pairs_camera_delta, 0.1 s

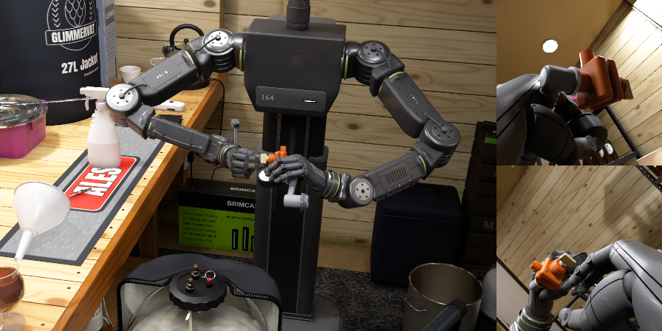R 37 -9 1583, 88 15 -44, -46 17 -87, 25, tips 13 21 104, 20 58 106, 5 58 105, -9 34 55, -18 33 50. L 50 23 1472, -96 26 -5, 19 82 54, 14, tips 16 -24 104, 17 -51 106, 4 -51 105, -11 -47 101, -23 -47 92. Camera 1762, 3 -90 -43

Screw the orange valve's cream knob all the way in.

R: position x=+1 y=+0 z=+5 rotation rx=-0.7 ry=-2.2 rz=+3.2 grip=+1 thumb thumb_x=+0 thumb_y=+0 thumb_z=+0 index index_x=+0 index_y=+0 index_z=+0 middle middle_x=+0 middle_y=+0 middle_z=+0 ring ring_x=+0 ring_y=+0 ring_z=+0 little little_x=+0 little_y=+0 little_z=+0 | L: position x=+9 y=+9 z=+21 rotation rx=+6.5 ry=+4.5 rz=+0.3 grip=-14 thumb thumb_x=+0 thumb_y=-35 thumb_z=-17 index index_x=+0 index_y=+22 index_z=-9 middle middle_x=-1 middle_y=+8 middle_z=-4 ring ring_x=+0 ring_y=+2 ring_z=-1 little little_x=+0 little_y=-1 little_z=+0
